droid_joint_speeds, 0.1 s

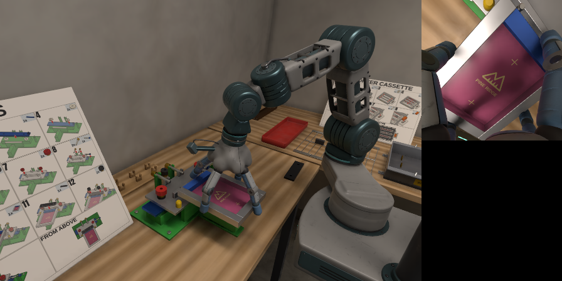R joints 62 -122 18 102 10 56 142, 370 176 113, 11 0 -99, -1 -100 0, 144, tips 0 -81 158, 100 0 154, 0 83 158, -106 0 151. Torso joints 586. Base. Camera 78 683 551, 50 -75 -44, -82 -57 5

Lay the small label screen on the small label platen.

[0.01, -0.01, 0.00, 0.03, -0.01, -0.04, 0.01, 0.19, 0.000, 0.000, 0.000, 0.000, 0.000, 0.000, 0.000, 0.000, 0.000, 0.000, 0.000, 0.000, 0.000, 0.000, 0.000, 0.00]
